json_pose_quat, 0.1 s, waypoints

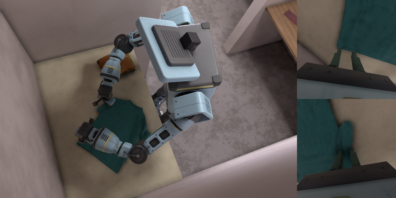R 421 18 16, 0 1 -100, 75 -66 -1, 22. L 561 270 91, 13 2 -99, -79 61 -9, 32. Base. Camera 381 623 1670, -13 -35 -93, -99 10 11
{"right": {"position": [0.421, 0.018, 0.016], "rotation": [0.006, -0.911, -0.413, 0.000], "gripper": 0.022}, "left": {"position": [0.561, 0.270, 0.091], "rotation": [0.065, -0.442, 0.895, -0.021], "gripper": 0.032}, "base": [0.000, 0.000, 0.000]}

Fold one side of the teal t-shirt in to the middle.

{"right": {"position": [0.420, 0.020, 0.012], "rotation": [0.004, -0.910, -0.414, -0.001], "gripper": 0.010}}
